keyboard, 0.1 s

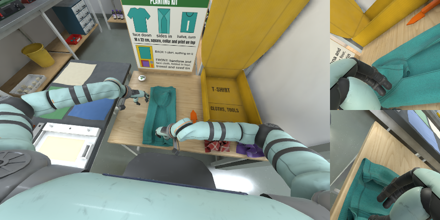R -14 580 178, 5 100 -2, -89 5 45, 21, tips 13 22 104, 18 56 105, 4 56 105. L -133 536 371, 5 100 6, -88 7 -47, 32, tips 13 -17 105, 18 -62 106, 3 -62 106. Base. Head 7 55. Camera 1415, -1 86 51, 100 1 0

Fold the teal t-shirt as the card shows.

R> d2 s1 e1 z9 L> f1 s9 q1 x2
